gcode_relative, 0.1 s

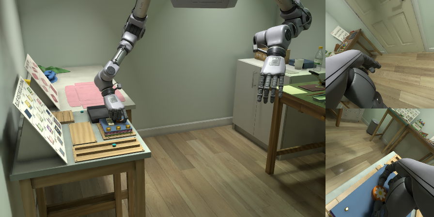R 168 -346 27, -2 1 -100, 47 88 0, 16, tips 15 25 108, 23 67 110, 5 45 63, -12 43 56, -28 40 51. L 217 314 266, 0 0 -100, -100 0 0, 96, tips 15 12 123, 26 -105 124, 5 -106 125, -16 -106 122, -40 -102 103. Base. Camera 1349 435 595, -85 -40 -33, -42 91 0

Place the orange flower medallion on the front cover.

T1 G91 G1 X0.0 Y0.0 Z0.0 A0.0 B0.0 C0.0 S18.4
T1 M100 (thumb) 0.2 -1.3 0.2
T1 M100 (index) 0.1 1.1 0.4
